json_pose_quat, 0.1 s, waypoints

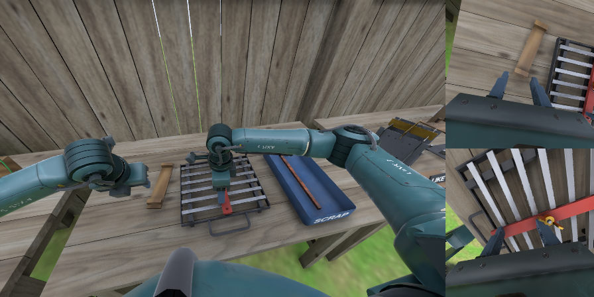R 418 -80 82, 0 0 -100, 99 -16 0, 66. L 447 165 138, 42 -1 -91, -1 -100 0, 46. Base. Head -13 40. Camera 112 -19 523, 75 -17 -64, -22 -98 0
{"right": {"position": [0.418, -0.080, 0.082], "rotation": [0.001, 0.761, 0.649, -0.002], "gripper": 0.066}, "left": {"position": [0.447, 0.165, 0.138], "rotation": [0.002, 0.977, -0.006, 0.214], "gripper": 0.046}, "base": [0.000, 0.000, 0.000], "head": [-0.220, 0.700]}

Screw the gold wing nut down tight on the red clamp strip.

{"right": {"position": [0.443, -0.060, 0.082], "rotation": [-0.003, 0.759, 0.651, -0.004]}, "left": {"position": [0.447, 0.166, 0.137], "rotation": [0.002, 0.977, -0.006, 0.212]}, "base": [0.000, 0.001, 0.001], "head": [-0.227, 0.698]}
